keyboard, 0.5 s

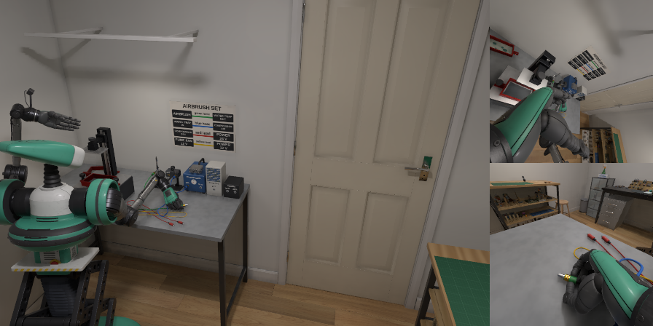R -347 1100 1764, 53 84 12, 22 0 -98, 4, tips 17 32 106, 18 59 108, 7 43 74, -10 40 66, -22 39 59. L -824 548 1649, 96 15 -24, -15 -43 -89, 96, tips 15 12 123, 21 -106 124, 4 -106 125, -13 -107 122, -28 -104 102. Base. Camera 1097, 0 42 91, 100 0 0

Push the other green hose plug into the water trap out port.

R> f1 x4 thumb 1 9 -4 index 2 -9 -4 middle 0 0 -3 ring 0 0 -3 little 1 0 -3
